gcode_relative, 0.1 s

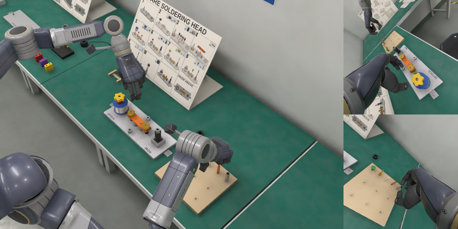R 554 -337 122, -1 0 -100, 100 9 -1, 9, tips 17 29 106, 18 64 108, 6 43 74, -10 40 66, -21 39 59. L 572 71 116, 0 1 -100, 19 98 1, 48, tips 15 -15 124, 24 -78 125, 6 -78 125, -10 -41 65, -22 -40 57. Base. Camera 11 -756 1097, 45 49 -74, 73 -68 0

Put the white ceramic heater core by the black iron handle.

T1 G91 G1 X6.2 Y5.6 Z-6.1 A0.5 B0.0 C1.9 S7.1
T1 M100 (thumb) 0.8 1.1 1.0
T1 M100 (index) -0.9 5.2 1.9
T1 M100 (middle) 1.0 0.0 2.0
T1 M100 (ring) 0.1 -0.7 1.7
T1 M100 (little) 0.0 0.0 1.0
T2 G91 G1 X9.6 Y-9.2 Z-1.9 A-0.3 B-0.1 C7.0 S48.8
